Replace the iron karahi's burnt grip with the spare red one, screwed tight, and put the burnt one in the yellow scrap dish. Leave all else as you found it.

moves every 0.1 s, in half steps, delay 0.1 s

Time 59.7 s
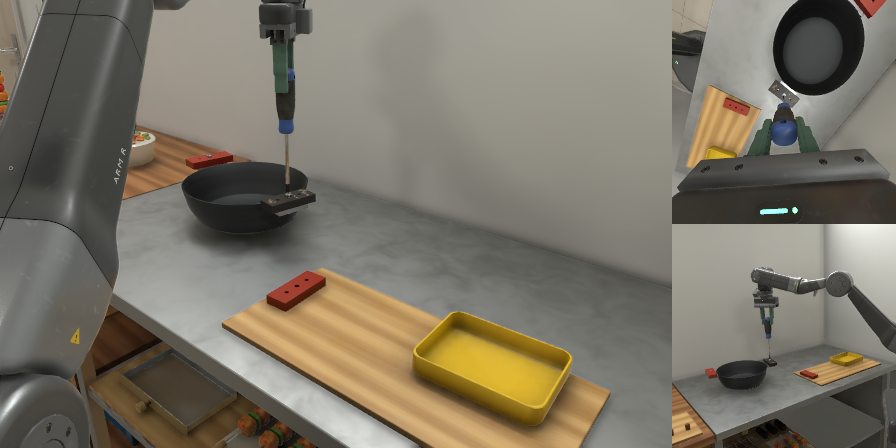C524 R479544475500600500521500598033e453496386

R501512496
hold
R500502498500500500500
R500502498
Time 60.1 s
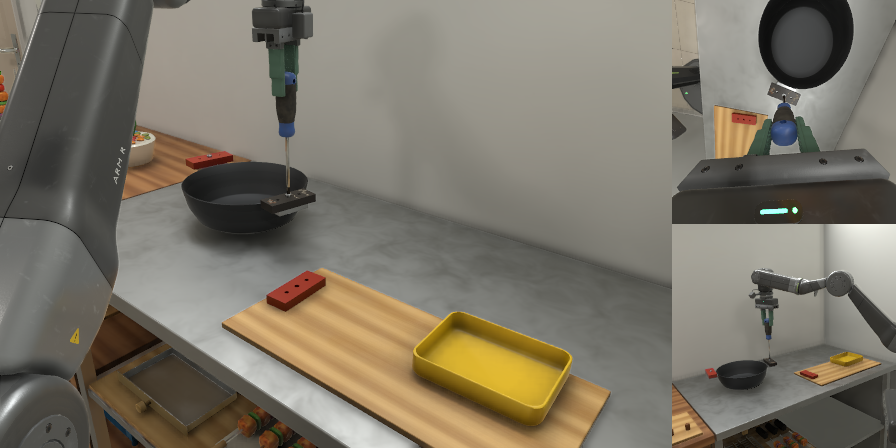C524 R479545475500600500539500592033e453496386

hold
R500502498500506500500
R500502498500536500500
R500502498500568500500
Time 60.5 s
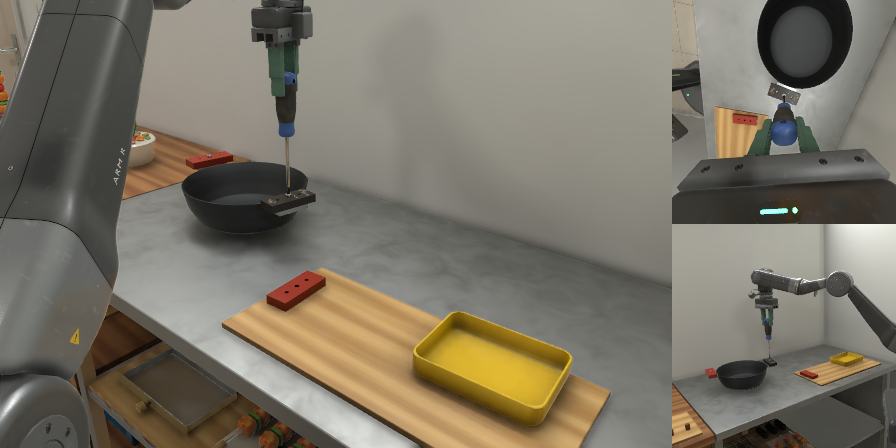C524 R479546475500600500544500590033e453496386

R502502498500586500500
R502502498500590500500
R502502498500590500500
R502502498500584500500
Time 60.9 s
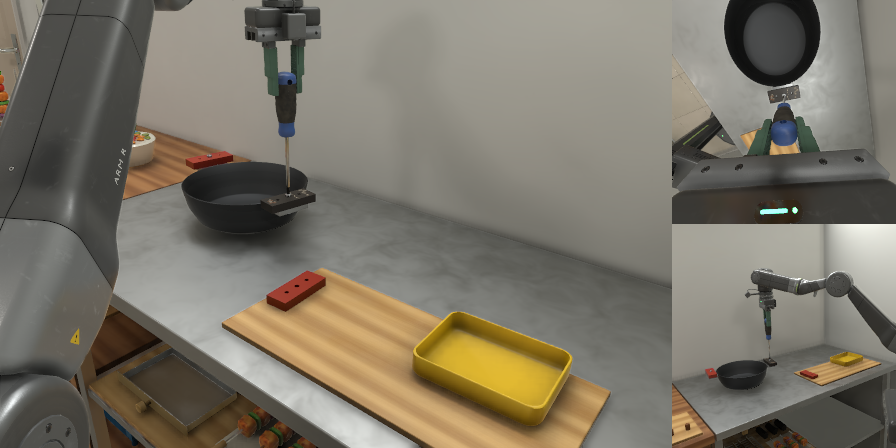C524 R479546475500600500588500548033e453496387

R500502498500552500500
R500502498500520500500
hold
hold
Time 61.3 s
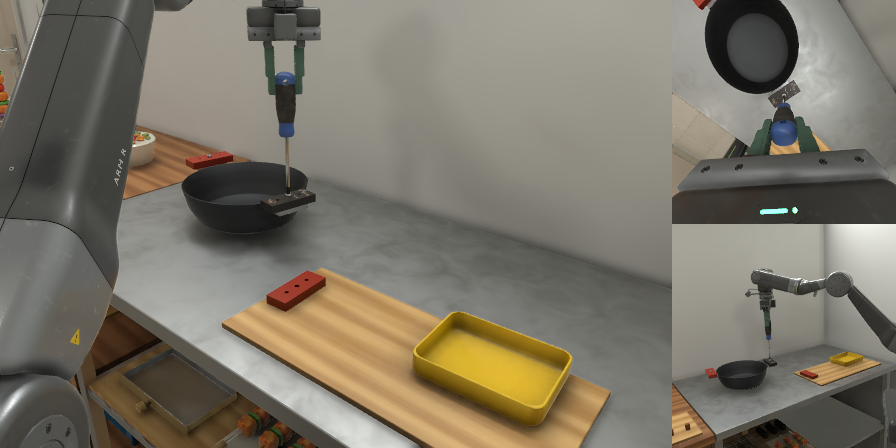C524 R479546475500600500598500518033e453496387

R499502496500454500500
R499502496500408500500
R499502496500390500500
R499502496500388502500
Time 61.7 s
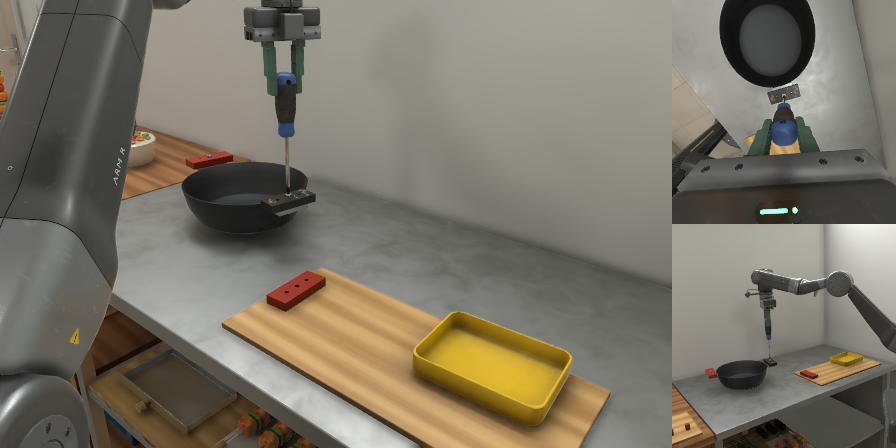C524 R479546475501600500583500556033e453496386

R499502496500388502500
R499502496500388500500
R500502498500388500500
R502502498498386500500
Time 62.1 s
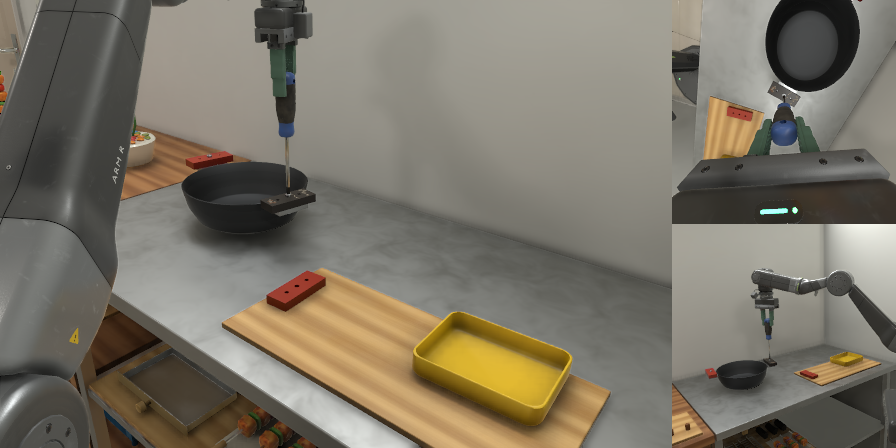C524 R479545475501600500517500599033e453495386

R502502498498386502500
R501502496500388502500
R501502496500388500500
R501502496500388500500
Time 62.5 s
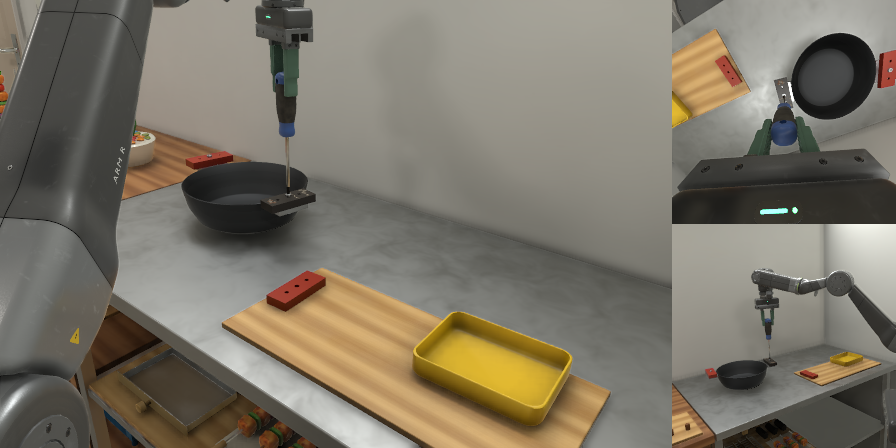C524 R479545474500600500440500580033e453495386

R502502498500388500500
R502502498500386500500
R502502498500386500500
R502502498500388500500
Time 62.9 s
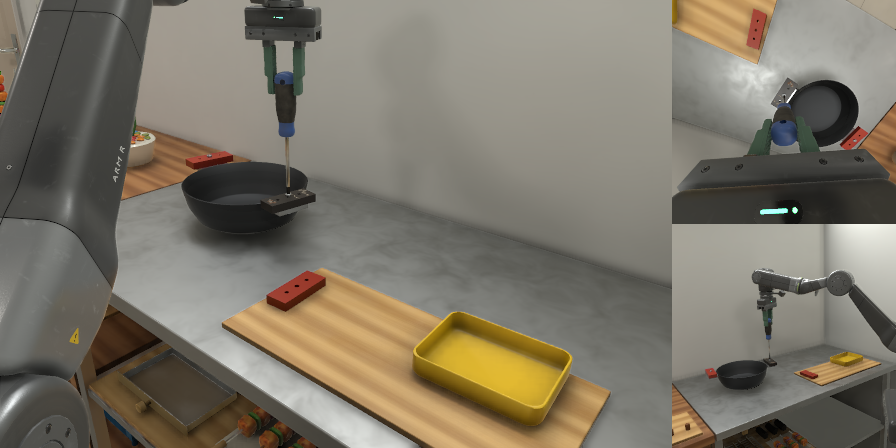C524 R480545474500600500401500511033e453495386

R502502498500388500500
R502502498500388500500
R502502500500386500500
R500502500500386500500
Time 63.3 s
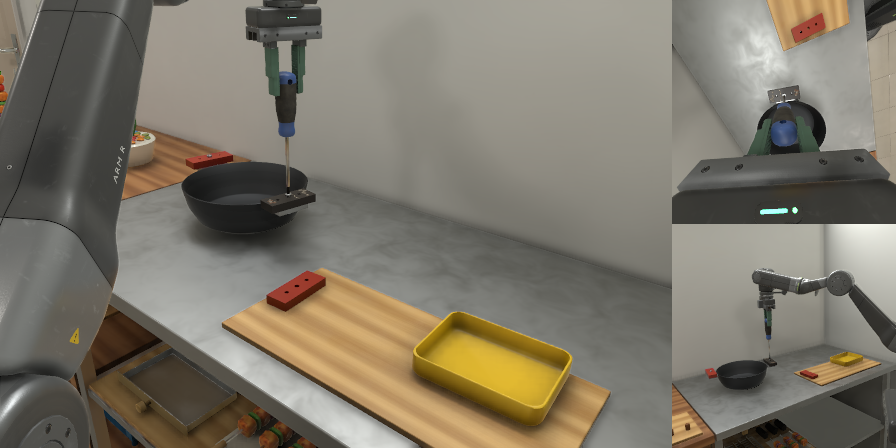C524 R480545474500600500424500435033e453495386

R500502500500388500500
R500502500500388500500
R500502498500388500500
R500502498500388500500
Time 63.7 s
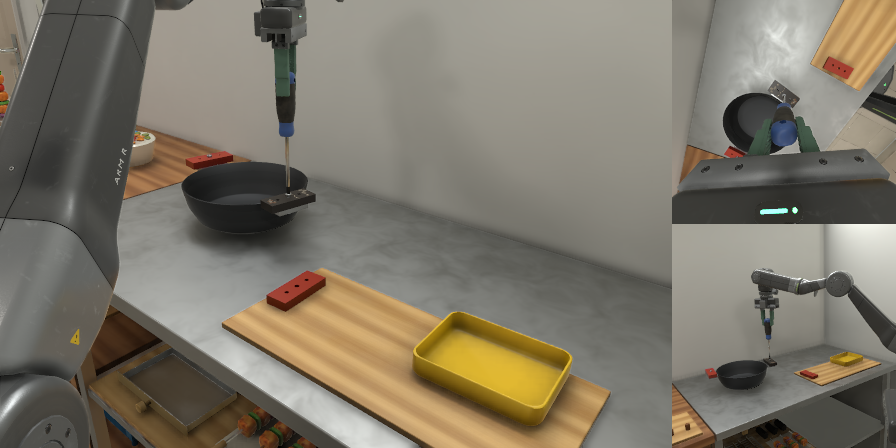C524 R480545475500600500495500400033e453496386

R500502498500386500500
R500502498500386500500
R498502498500388500500
R498502498500396500500
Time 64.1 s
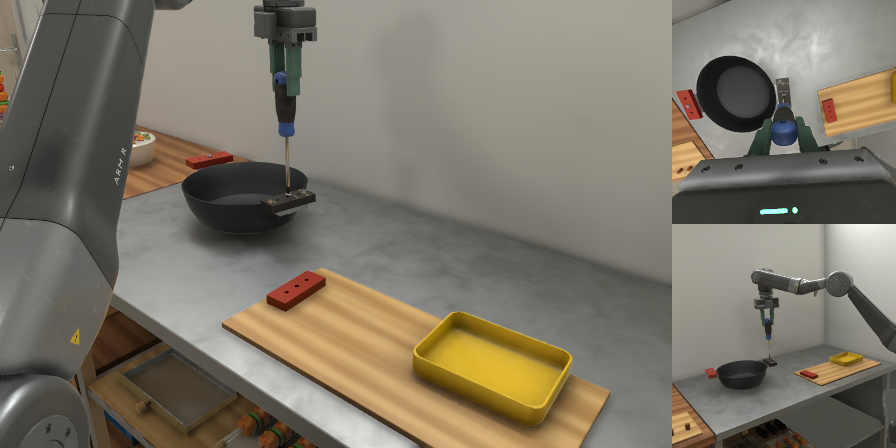C524 R480545475500600500569500428033e453496386

R500502498500432500500
hold
hold
R500502498500498500500
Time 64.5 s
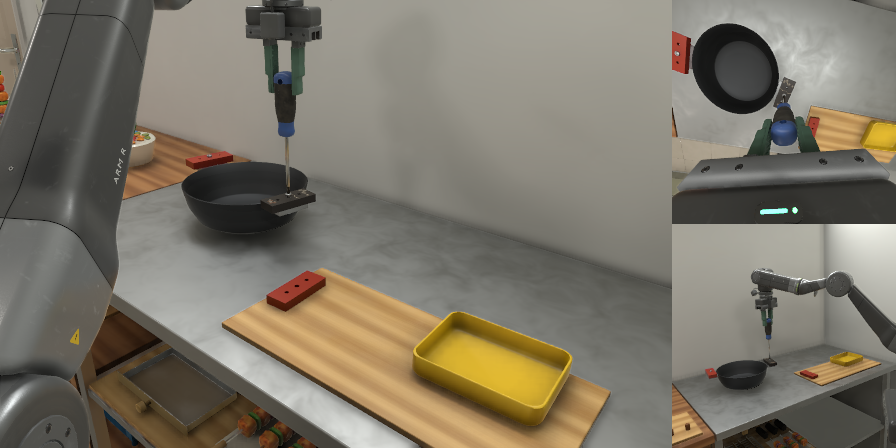C524 R480545475500600500592500460033e453496387

hold
hold
R502496498
R502490498500506500500
R502488498500542500500
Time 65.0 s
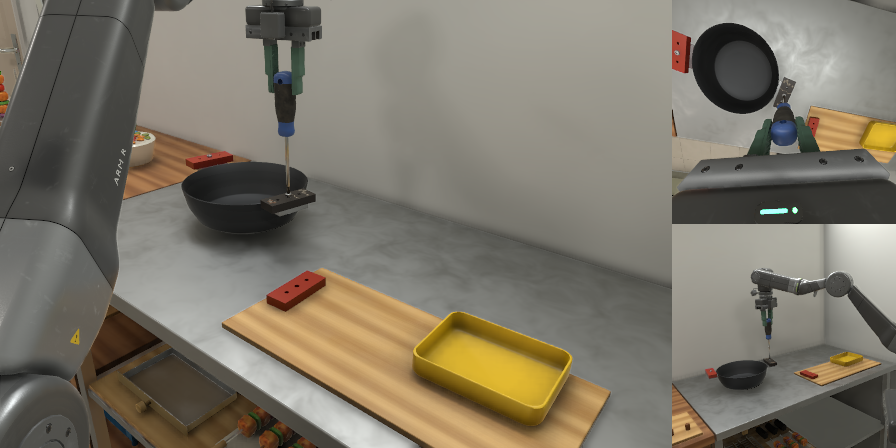C524 R480545475500600500592500460033e453496387

R499492496500582500500
R501498496500602500500
R501500496500606500500
R501498496502608500500
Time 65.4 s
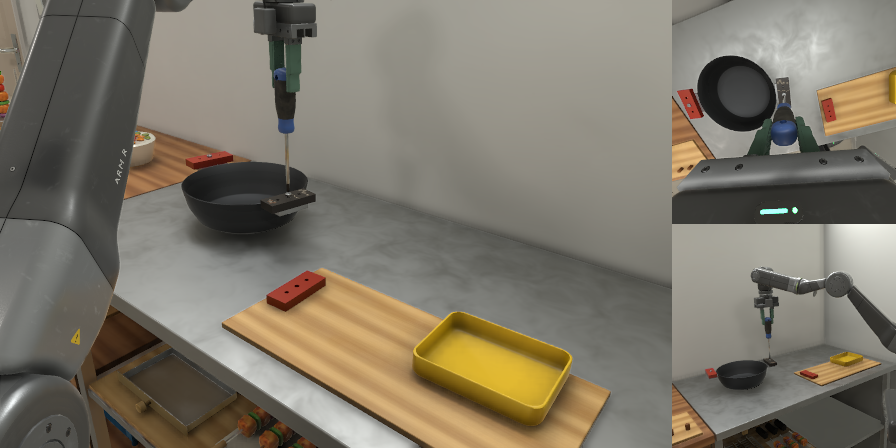C524 R480544475500600500554500416033e453497387

R501498496500606500500
R501498496500606500500
R500498498500606500500
R499498496500606500500
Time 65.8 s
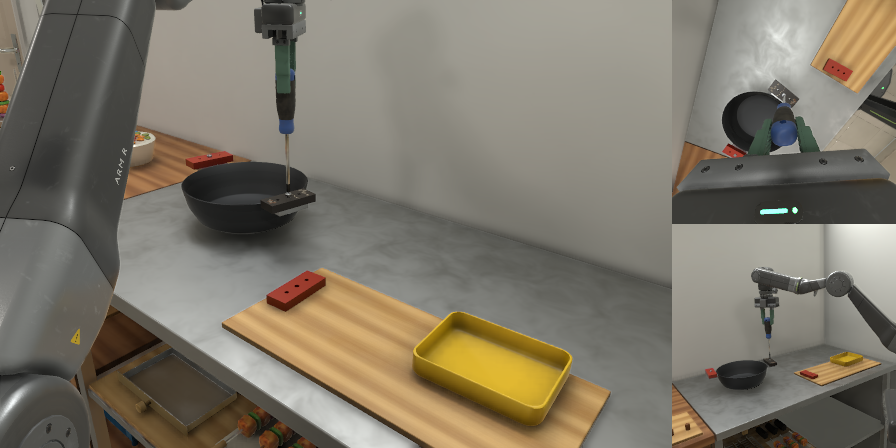C524 R480544475500600500478500402033e453496386

R499498496500606500500
R499498496500608500500
R499498496500608500500
R499498496500606500500
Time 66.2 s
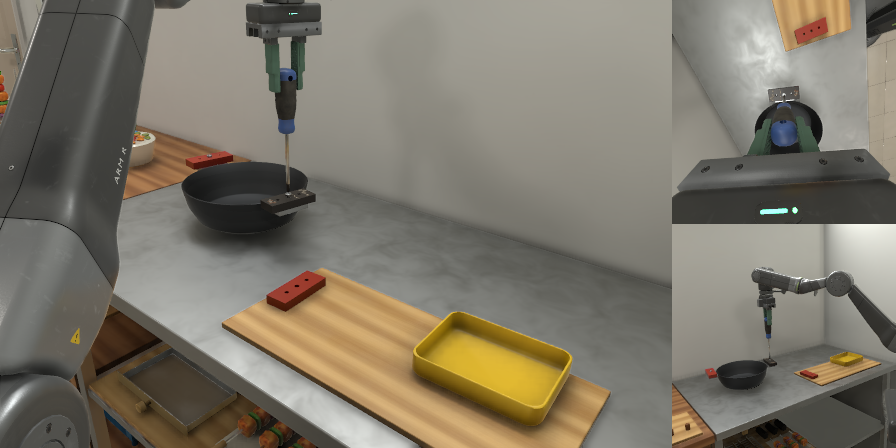C524 R480544474500600500421500438033e453496386

R499498496500606500500
R499498496500606500500
R498498498500606500500
R498498498500606500500
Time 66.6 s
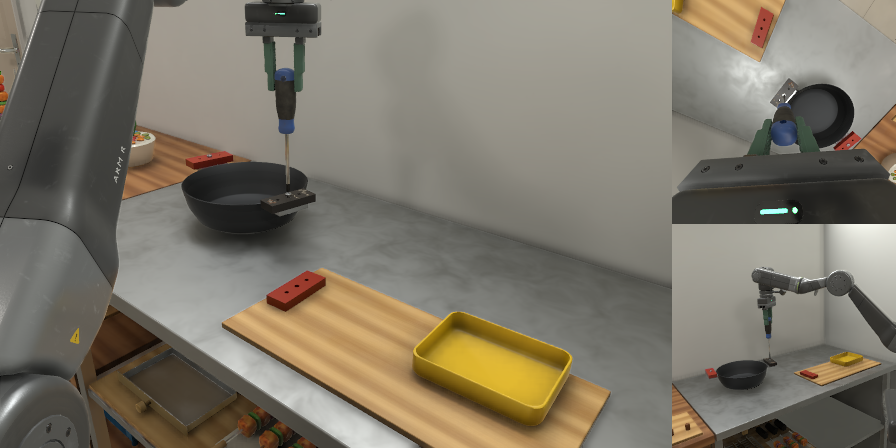C524 R480544474500600500402500522033e453495386

R500498498500608500500
R500498498500608500500
R500498498500606500500
R500498498500606500500
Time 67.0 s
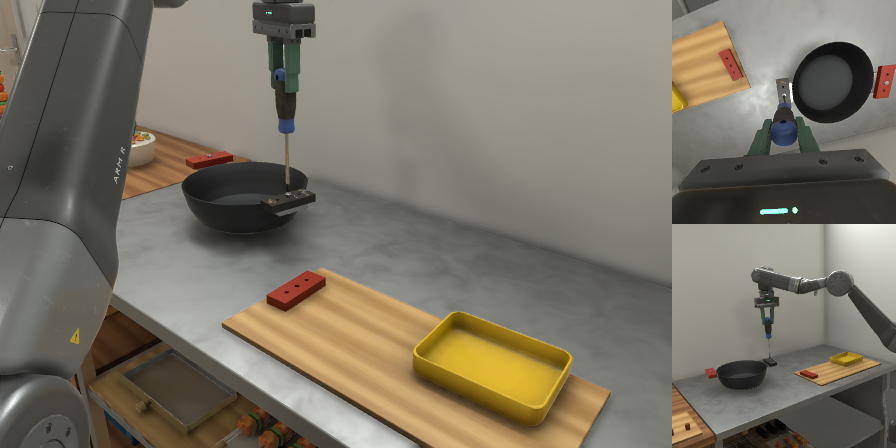C524 R479544475500600500447500585033e453496386

R500498498500606500500
R500498498500606500500
R500500498500600500500
R500506498502564500500
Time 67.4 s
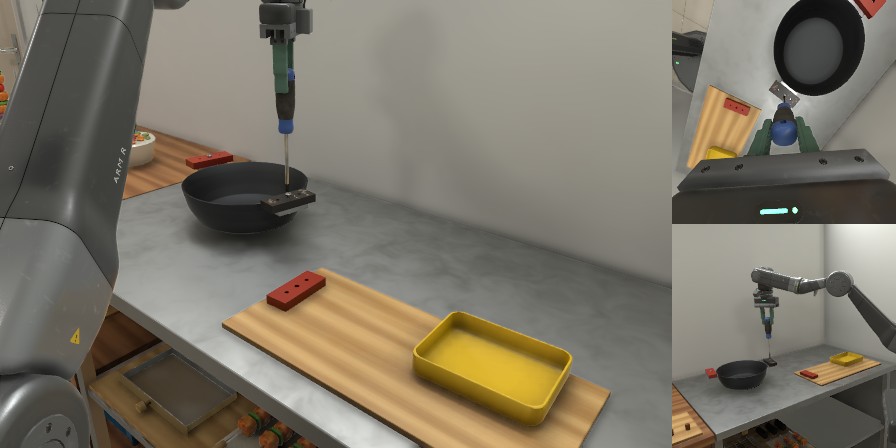C524 R479544475500600500521501598033e453496386

R502510498
R499508496500504500500
R500504498
hold
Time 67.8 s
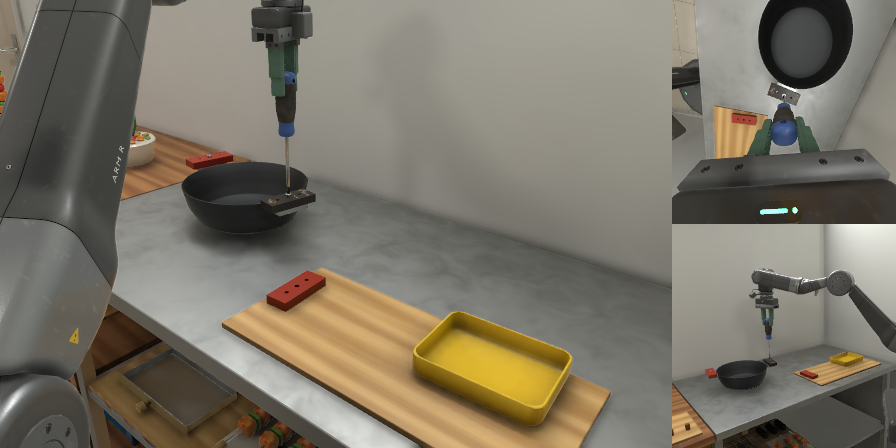C524 R479545475500600501540499592033e453495386

hold
R500502498500536500500
R500502498500572500500
R502502500500586500500
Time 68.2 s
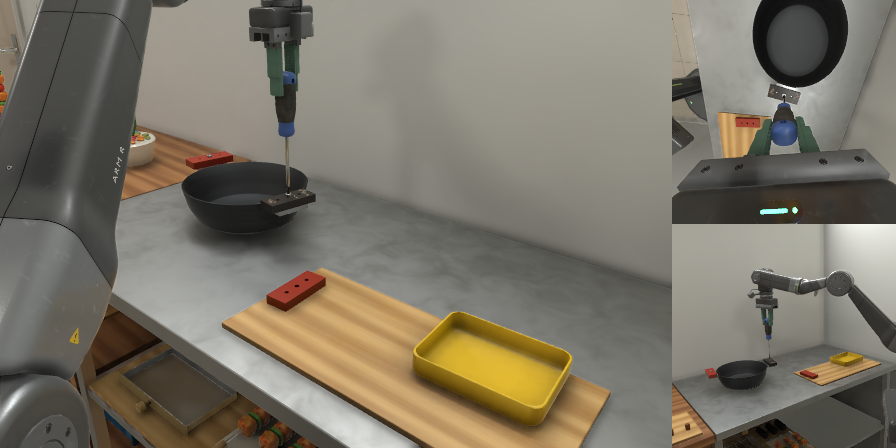C524 R479545475501600500555500583033e453495386

R502502500500588502500
R502502498500590502500
R502502498500584500500
R500502498500554500500
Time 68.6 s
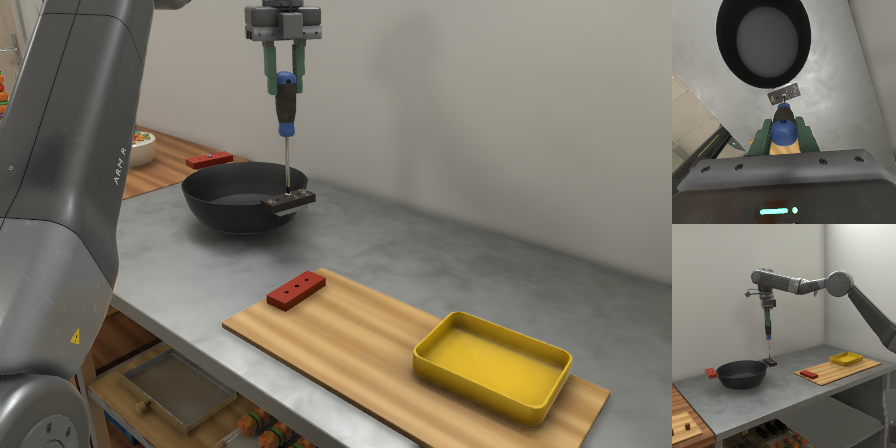C524 R479545475500600500594500534033e453496386

hold
hold
hold
R500502498500454500500
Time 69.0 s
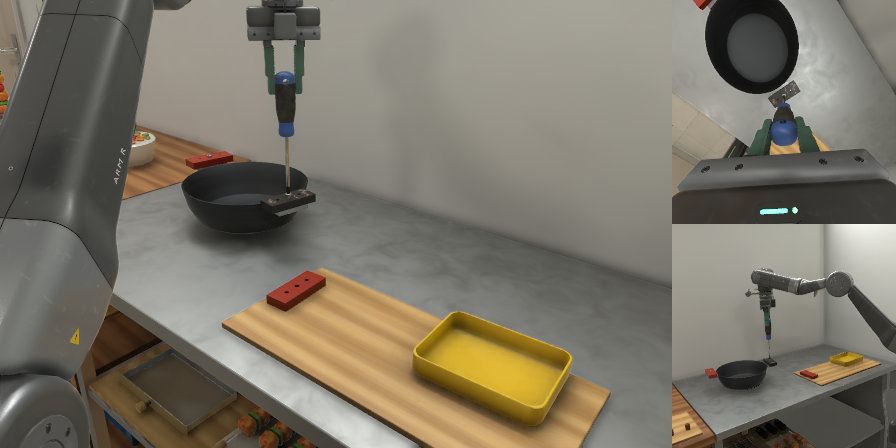C524 R479545475500600500598500518033e453496387

R499502496500410500500
R499502496500390502500
R499502496500388502500
R499502496500388500500
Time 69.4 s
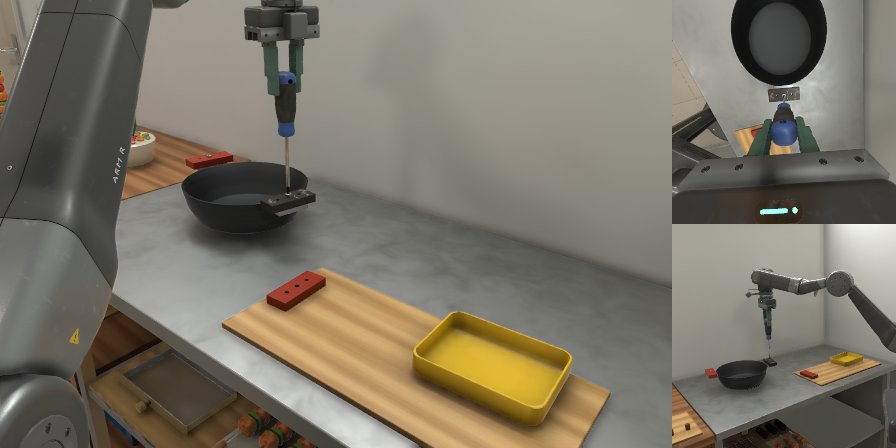C524 R479545475500600500570500572033e453496386

R499502496500388500500
R499502496500386500500
R501502496498386500500
R501502496498388500500
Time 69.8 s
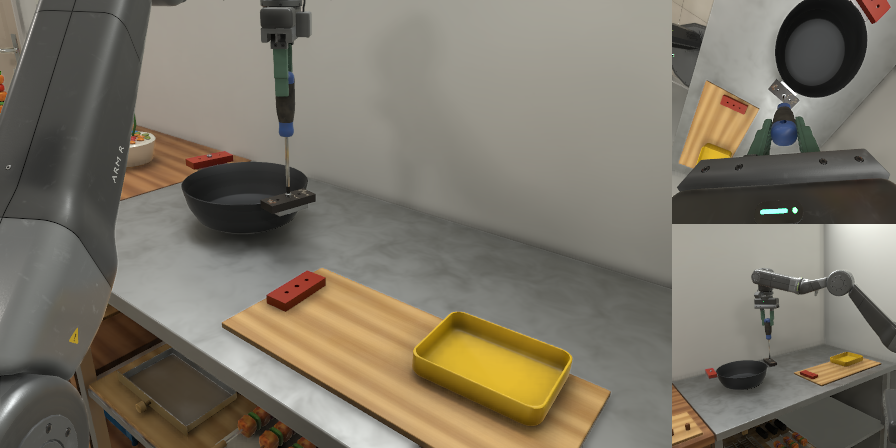C524 R479545475501600500496500600033e453495386

R501502496498388502500
R501502496500388502500
R501502496500388500500
R501502496500386500500
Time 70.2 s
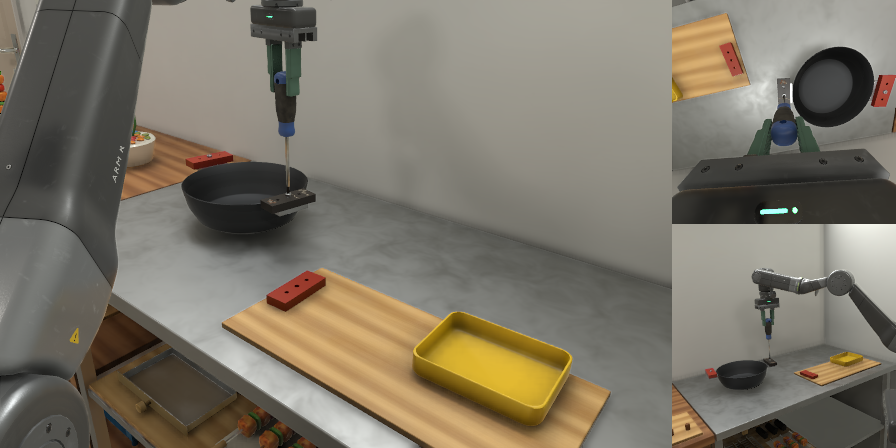C524 R479545474500600500425500566033e453495385

R502502498498386500500
R504502497498388500500
R504502497500388500500
R502502498500388500500
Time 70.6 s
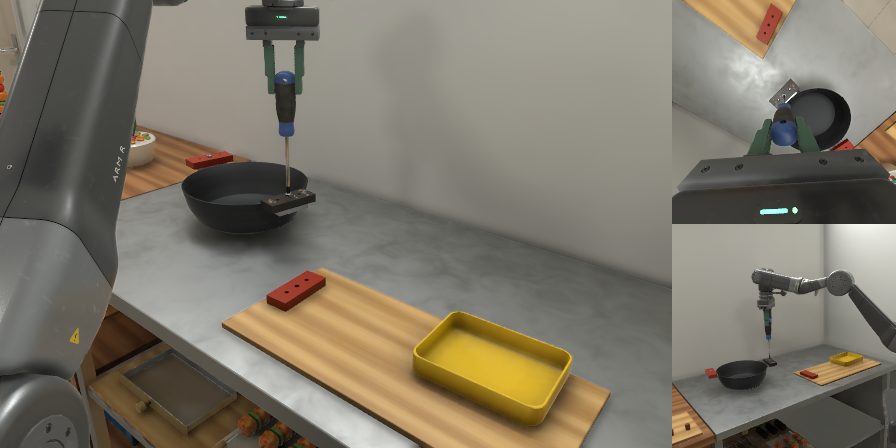C524 R480545474500600500400500490033e453495386

R502502498500388500500
R502502500500388500500
R502502500500388500500
R500502500500388500500
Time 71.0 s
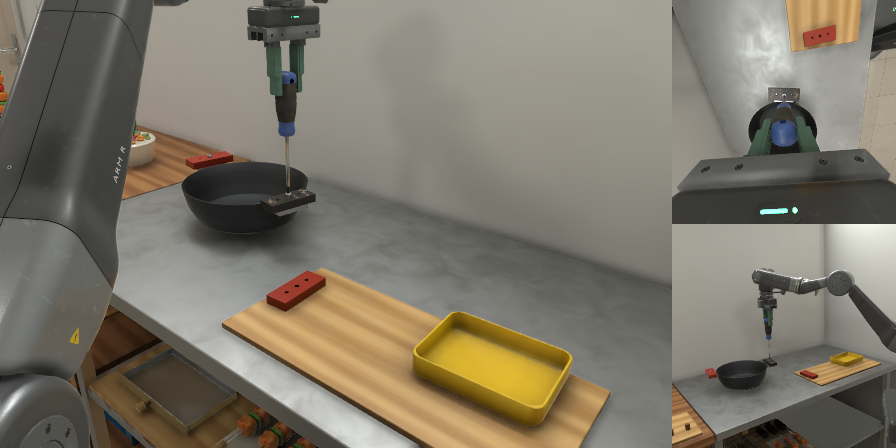C524 R480545474500600500431500427033e453495386

R500502500500388500500
R500502500500388500500
R500502500500388500500
R500502498500388500500
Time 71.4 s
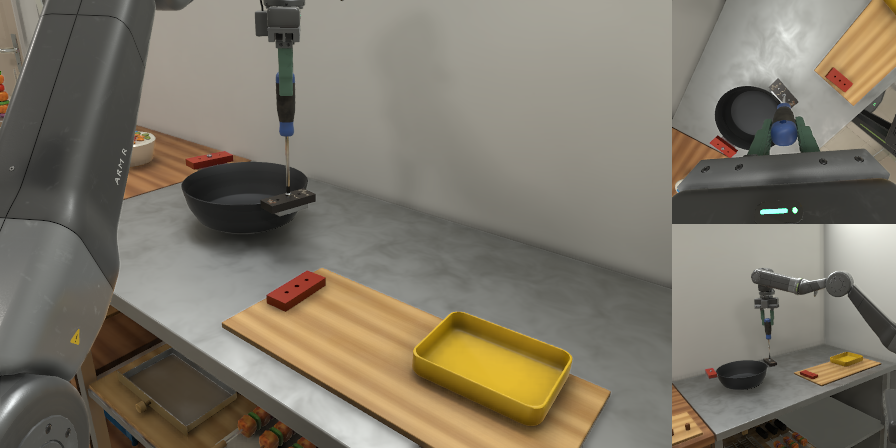C524 R480545475500600500515500401033e453496387

R500502498500388500500
R500502498500388500500
R498502498500396500500
R500502498500434500500
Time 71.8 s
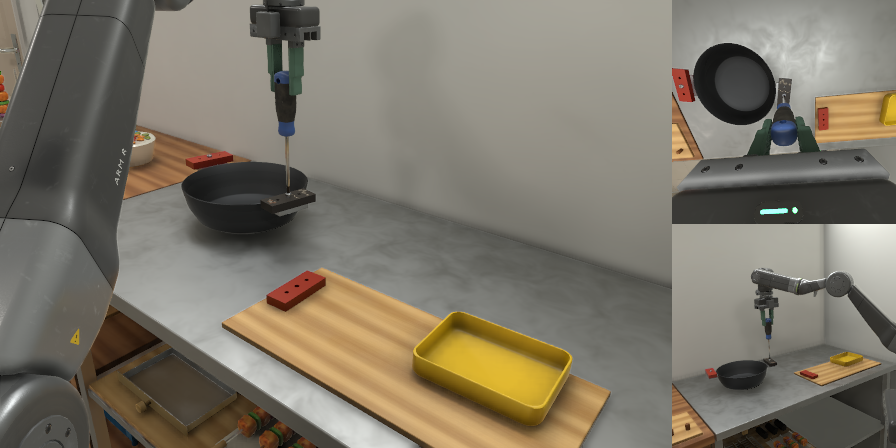C524 R480545475500600500582500443033e453496387

R500502498500474500500
hold
hold
R500496498
R500490498500506500500
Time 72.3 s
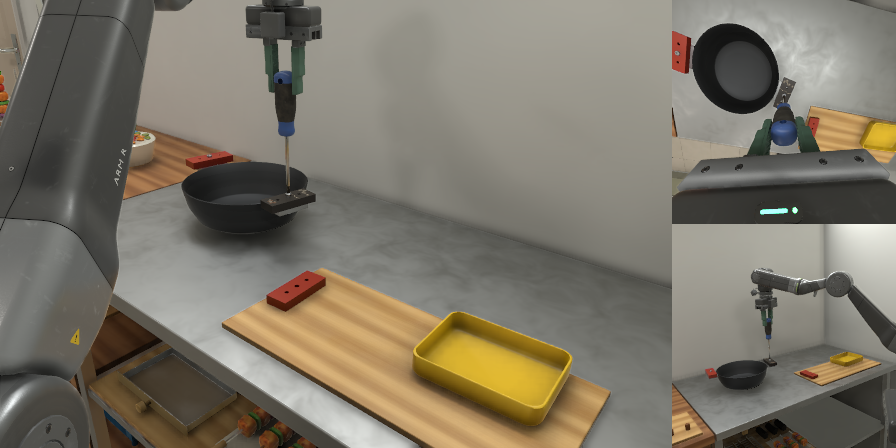C524 R480545475500600500592500460033e453496387

R502488498500542500500
R501492496500582500500
R503498495500604500500
R501498496500606500500
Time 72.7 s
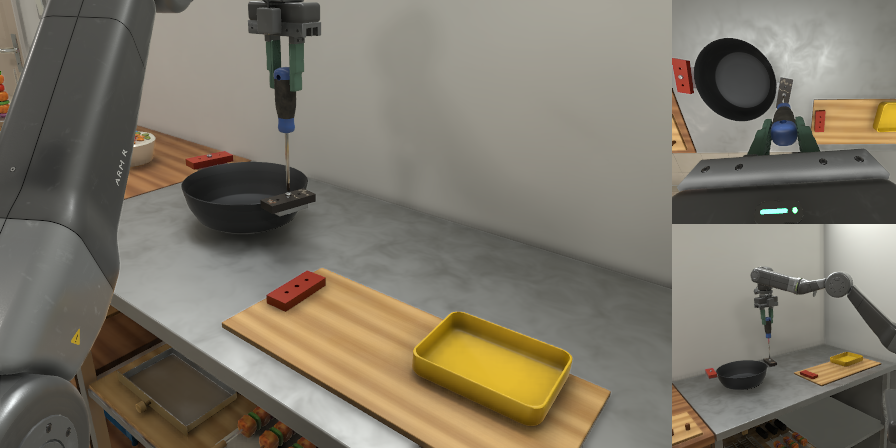C524 R480544475500600500576500435033e453497387

R501498496500606500500
R501498496500606500500
R501500494500606500500
R499498494500606500500
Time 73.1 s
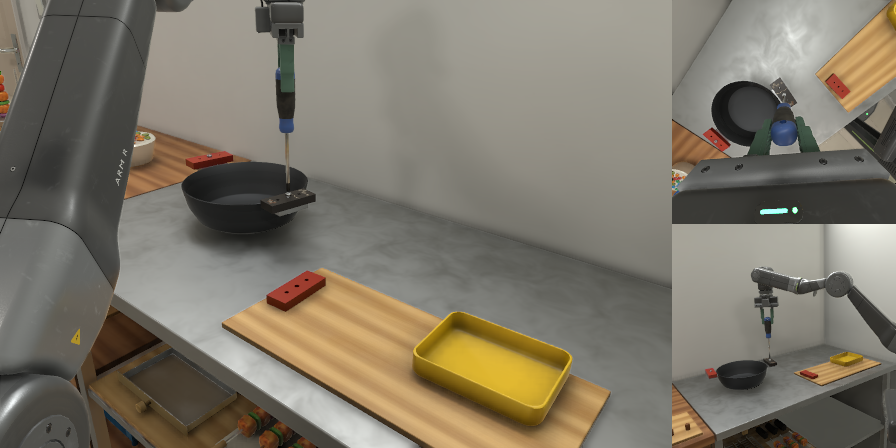C524 R480544475500600500507500400033e453496387

R499498496500608498500
R499498496500608498500
R499498496500606500500
R499496496502606500500
